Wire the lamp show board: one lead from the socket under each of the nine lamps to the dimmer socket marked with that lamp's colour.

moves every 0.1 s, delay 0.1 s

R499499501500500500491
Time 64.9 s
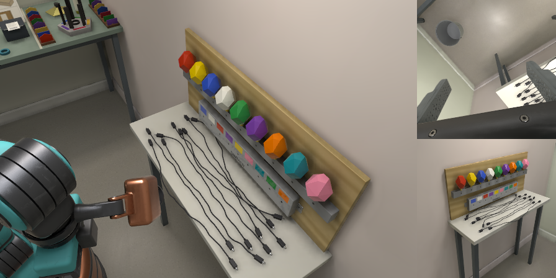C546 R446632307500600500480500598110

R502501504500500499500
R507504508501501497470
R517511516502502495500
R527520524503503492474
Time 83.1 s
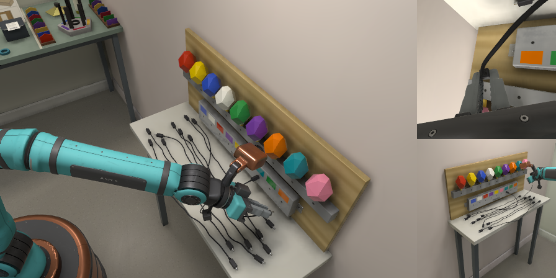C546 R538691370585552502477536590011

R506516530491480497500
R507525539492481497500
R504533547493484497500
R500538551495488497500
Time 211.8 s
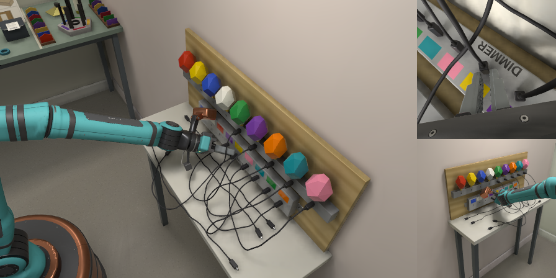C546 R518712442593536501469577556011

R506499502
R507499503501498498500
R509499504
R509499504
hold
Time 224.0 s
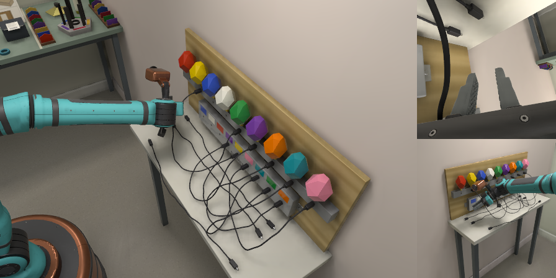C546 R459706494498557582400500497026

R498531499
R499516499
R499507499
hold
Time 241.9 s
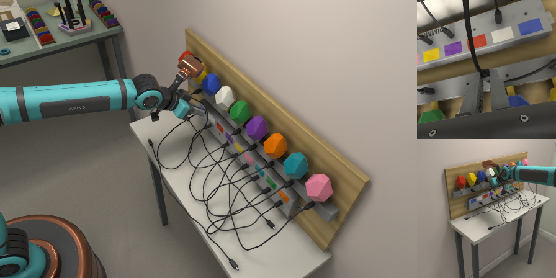C546 R492682460567564539450500587011

R527500487
R516499495
hold
hold
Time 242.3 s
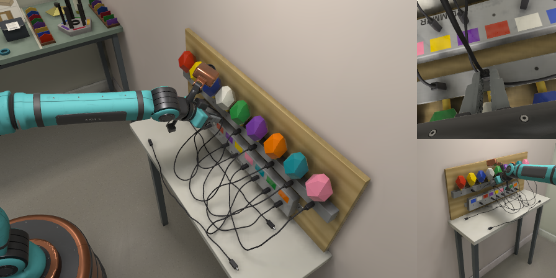C546 R504683455566562544445500583011

hold
hold
hold
R495499497499499501500
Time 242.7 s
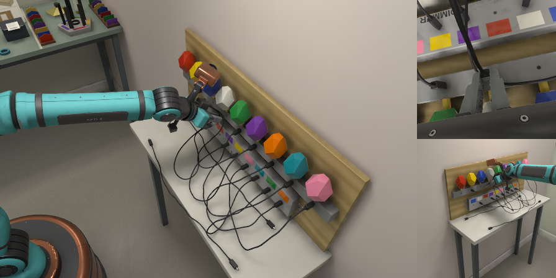C546 R504683455566562543445500583011

R491498494499498503500
R484497488497496505500
R479497484495494508500
R475497481492491511500
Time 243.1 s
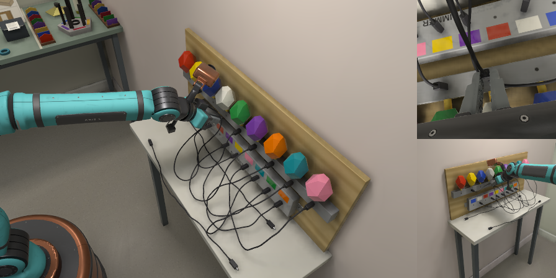C546 R502683453563564544443500582011

R474497480490489513500
R474497480488488514500
R474496479488488514500
R475497480488489513500
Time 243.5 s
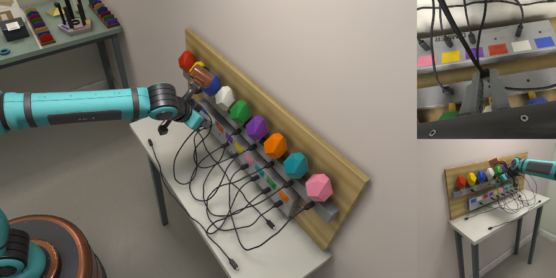C546 R494682446548576543434500575011

R477497482488490512500
R482498487490492510500
R487498491493494507500
hold
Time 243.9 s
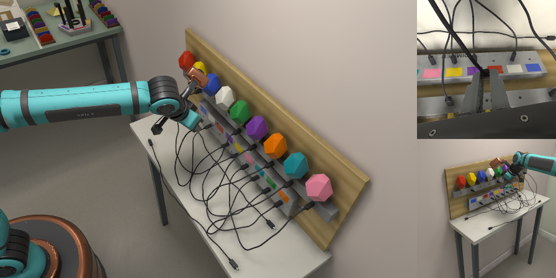C546 R486681440532588536425501566011

R496498497
hold
hold
hold
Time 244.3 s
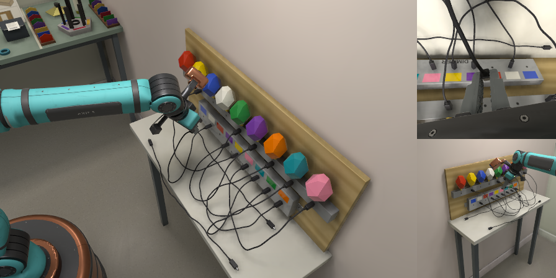C546 R484681439528590534423500564011

hold
R502499502501501499500
R505499505503503497500
R511500509506505494500
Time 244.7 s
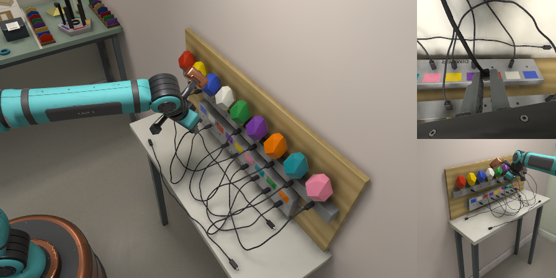C546 R485681439529590534423500564011

R516500513509508491500
R521500516511510488500
R523501518512512487500
R524501519512512486500
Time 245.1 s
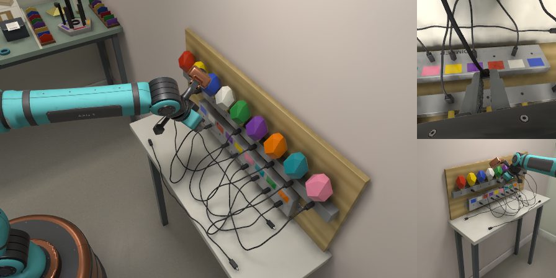C546 R490682443539583539429500570011

R524501520512512486500
R525500520511511486500
R523500519509509488500
R519500515506507491500
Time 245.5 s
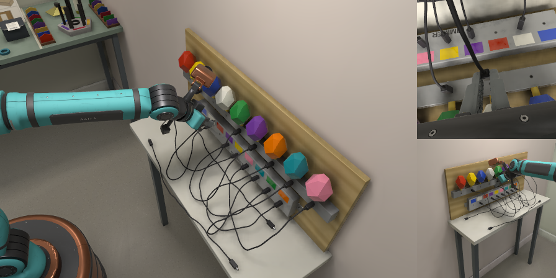C546 R498683450557570543439500580011

R513500511503504494500
R507499505
R502498502501501498500
R500498500
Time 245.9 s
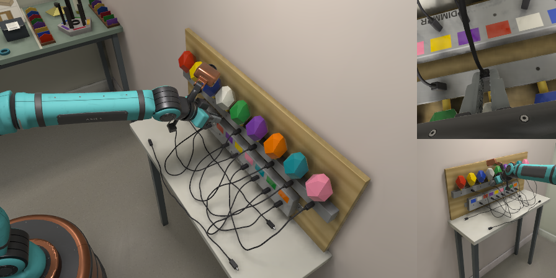C546 R504683455565562543445500583011

hold
hold
R502499501499500502500
R505499503498500504500
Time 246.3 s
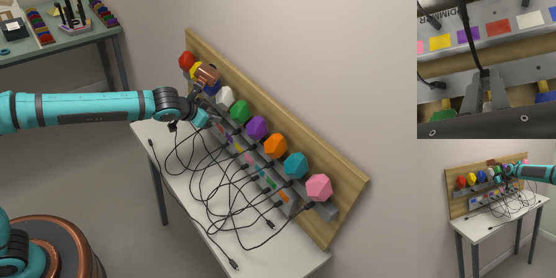C546 R504683455566561543445500584011

R507499504
R507499504
R506499504
R507498505
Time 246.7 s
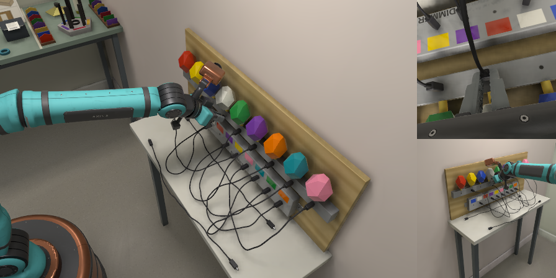C546 R507683456564565542445500584011

R510500507
R512501508500500498500
R511502507
R508501505501500498500
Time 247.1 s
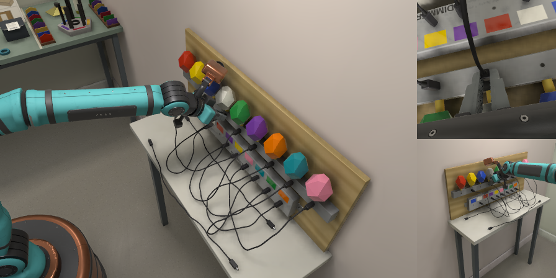C546 R508683458563565542445500583011

hold
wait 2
R504500502
R500500500500500499500
hold
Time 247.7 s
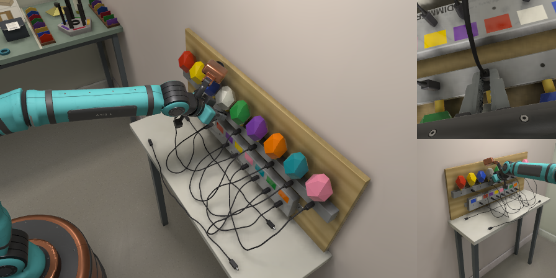C546 R508683458563565542445500583011

R500500500500500499511
hold
hold
R498498499
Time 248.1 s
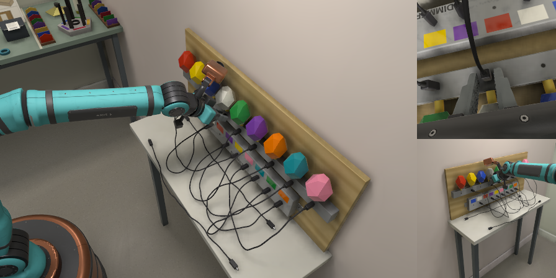C546 R509683458564565542445500583022

R497497498
R494496496
R489494494
R480489490500497500500
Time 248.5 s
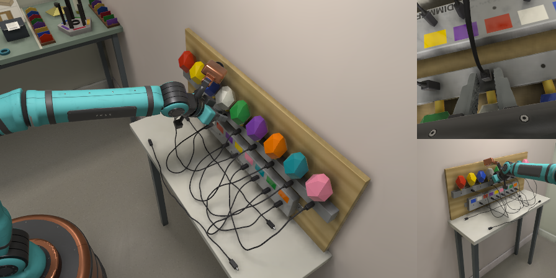C546 R508683457564565542445500583022

R471486488500493500500
R463486490501487499500
R458492496501482499500
R453500503502479499500
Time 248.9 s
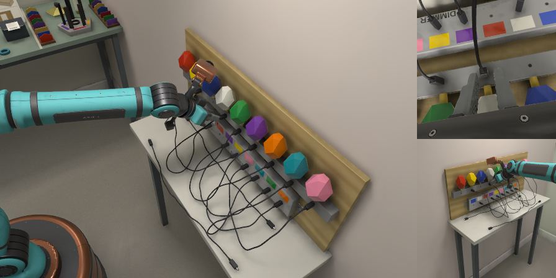C546 R500680454561564547439500579022

R449509508502477499500
R445515513502476499500
R442518515501476499500
R439520518501476500500
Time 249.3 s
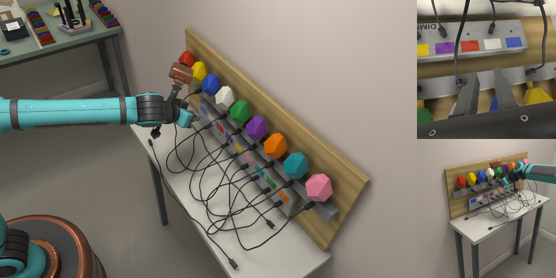C546 R485681455550563560423500563022

R438520520501476500500
R440519520501476501500
R443518519501475501500
R450516516501475501500
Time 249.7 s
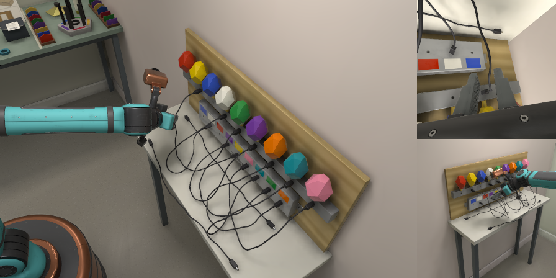C546 R462689462529561574407501536022

R457515513501475501500
R466513510500476501500
R473514507500476501500
R480516504499476501500
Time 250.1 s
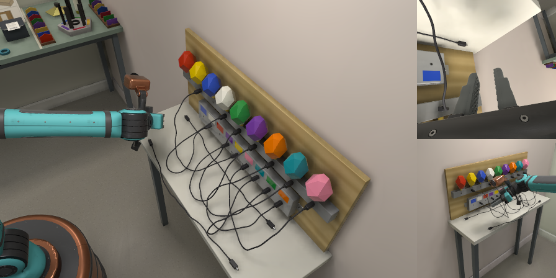C546 R446694467506560579400501508022

R485519501500476501500
R490525499500476501500
R493533498501477501500
R495542498503480502500
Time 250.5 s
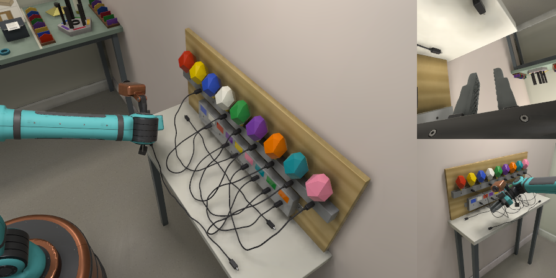C546 R440701468484561578402501479022

R497547498504485502500
R498542498503490502500
R498531499502495501500
R498516499501498501500
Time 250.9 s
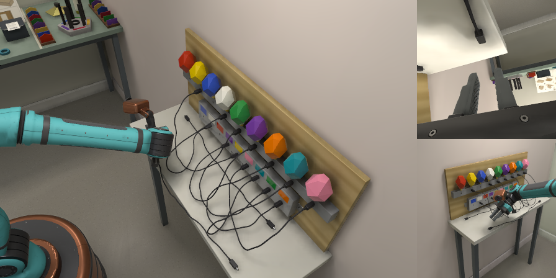C546 R440716467468557575408500460022

R499507499
hold
hold
hold
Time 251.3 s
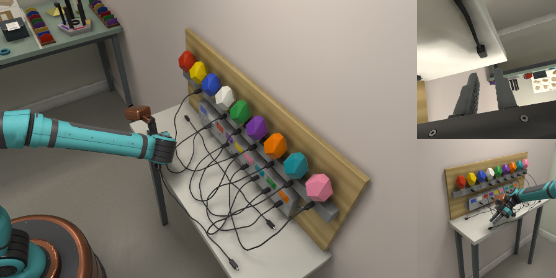C546 R439721467466556575409500459022

R498504502500499500500
R497511504
R497519506
R497523506500499500500
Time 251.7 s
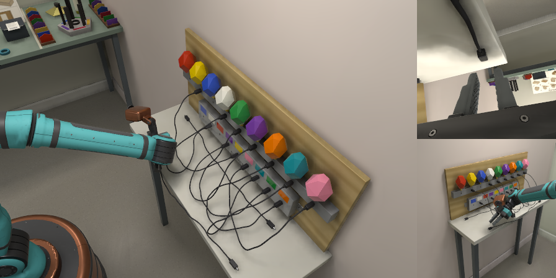C546 R439722468465556575409500458022

R498520504
R498513502
R499506500
hold
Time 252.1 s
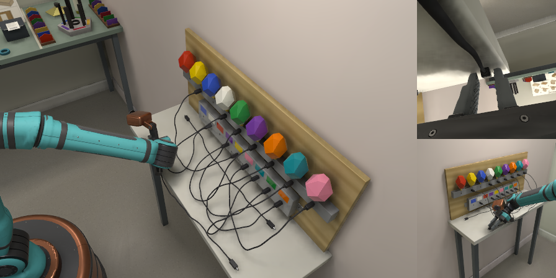C546 R438730470464556575410499457022

hold
R499499499500500500478
hold
hold
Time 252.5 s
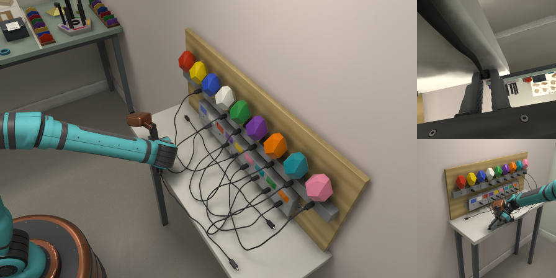C546 R438730469464556575410499457012

hold
R499498500
R500494499
R500487498
R501476494501503499500
R501466490501506498500
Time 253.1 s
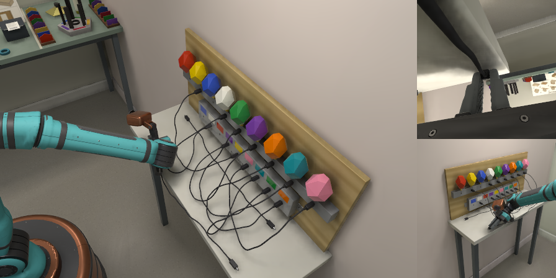C546 R439729469464556575410499457011

R503460485501511497500
R504459481502515496500
R506465479502519495500
R508471478502521495500
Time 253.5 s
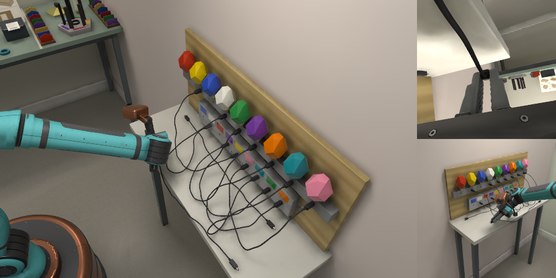C546 R440716465474556579405502467011

R510477479501522494500
R512481480501523494500
R513484481501523494500
R514486483500523494500
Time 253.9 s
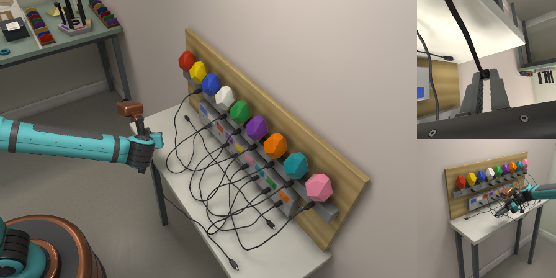C546 R443708458499555583401509493011

R517488485500522494500
R519489487499522494500
R522491490499522494500
R524492493498523494500
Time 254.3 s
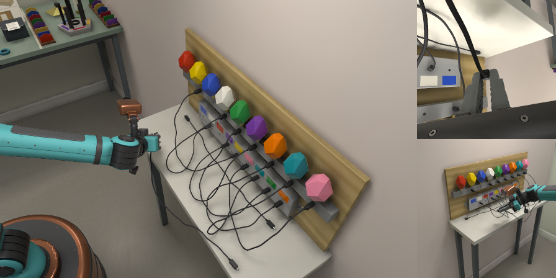C546 R449704452524554580403515519011

R527494497498523494500
R530496500498522494500
R534498503498522494500
R538500506497522495500
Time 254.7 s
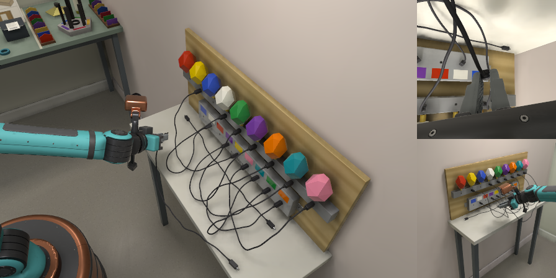C546 R459702451548554569413522544011

R541503509497522495500
R541505511497521496500
R537506511497517496500
R531505510498513496500
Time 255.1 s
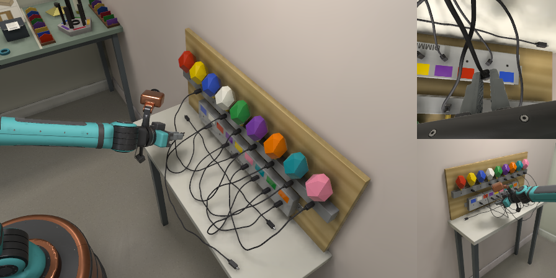C546 R473703453567553552428528564011

R525505508498510497500
R520504507499508498500
R516504505499506498500
R515504504499505499500
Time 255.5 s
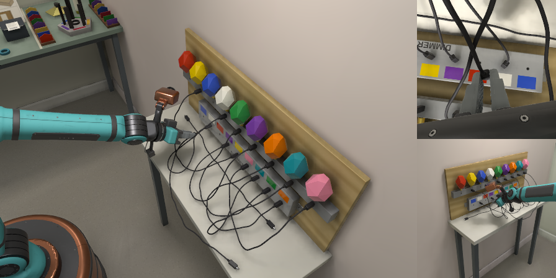C546 R482705457575552541439532572011

R514505504499505499500
R514505504499505499500
R515507504500504499500
R517508504500504499500
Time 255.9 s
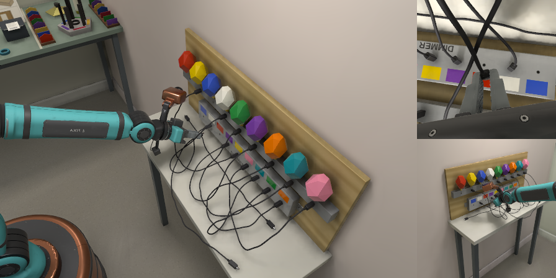C546 R487707458578551537443533575011

R520510505500504499500
R523512506499503499500
R522510507499502499500
R518507506
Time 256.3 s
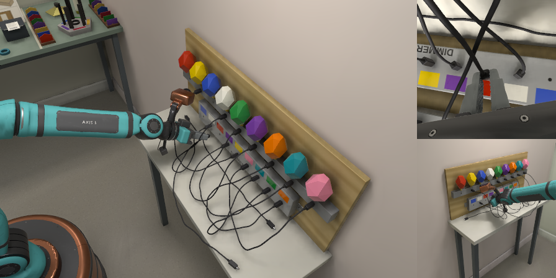C546 R495711461580551532447534578011

R511502504500501499500
hold
hold
R500498499
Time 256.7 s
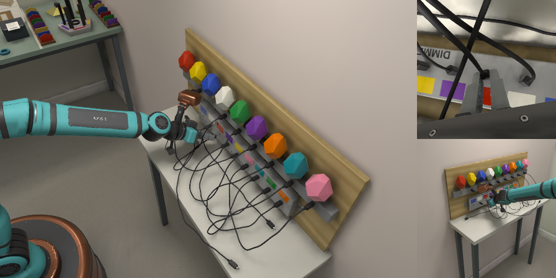C546 R500714462580551531448535578011

hold
hold
hold
R501499500
R503499502
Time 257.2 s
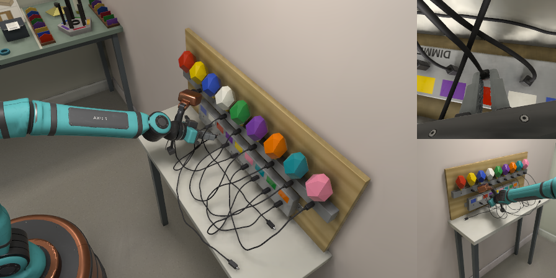C546 R500713462581550531448535578011

R505499503
R506498503
R506498504
R507498505
